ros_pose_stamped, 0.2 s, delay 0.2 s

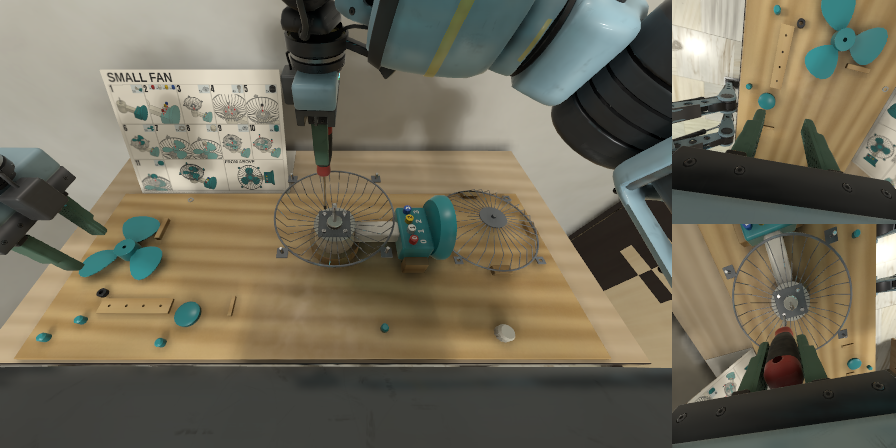R 520 21 273, 0 -1 -100, -100 6 0, 32. L 370 353 227, -1 0 -100, 100 -1 -1, 46. Base. Head 0 55. Camera 202 0 515, 58 0 -82, 0 -100 0
right_pose: {position: {x: 0.5200, y: 0.0209, z: 0.2726}, orientation: {x: 0.686, y: -0.728, z: 0.001, w: 0.002}}
right_gripper: {position: 0.0325}
left_pose: {position: {x: 0.3697, y: 0.3527, z: 0.2266}, orientation: {x: -0.709, y: -0.705, z: 0.002, w: 0.002}}
left_gripper: {position: 0.0457}
base: {forward: 0.0000, left: 0.0000, turn_left: 0.000}
head: {pan: 0.001, tilt: 0.954}

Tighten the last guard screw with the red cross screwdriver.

right_pose: {position: {x: 0.5221, y: 0.0050, z: 0.2726}, orientation: {x: 0.929, y: -0.370, z: 0.002, w: 0.000}}
right_gripper: {position: 0.0000}
left_pose: {position: {x: 0.3698, y: 0.3525, z: 0.2266}, orientation: {x: -0.709, y: -0.705, z: 0.002, w: 0.002}}
